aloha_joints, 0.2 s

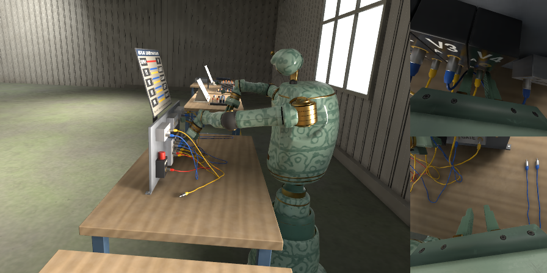R joints 39 90 -21 138 113 -89 53, 385 -327 1066, 39 16 -91, 38 -92 0, 25. L joints 85 -10 -94 55 71 -83 99, 625 -86 936, 58 1 -81, 2 -100 0, 24. Torso joints 333. Base. Camera 391 1470 1429, 6 -96 -27, -100 -7 4
[1.491, -0.173, -1.632, 0.953, 1.237, -1.451, 1.731, 0.22, 0.673, 1.574, -0.370, 2.407, 1.969, -1.551, 0.922, 0.22, 0.333, 0.000, 0.000, 0.000]

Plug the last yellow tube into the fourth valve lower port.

[1.493, -0.170, -1.632, 0.965, 1.239, -1.459, 1.740, 0.22, 0.670, 1.565, -0.373, 2.394, 1.963, -1.554, 0.913, 0.22, 0.333, 0.000, 0.000, 0.000]
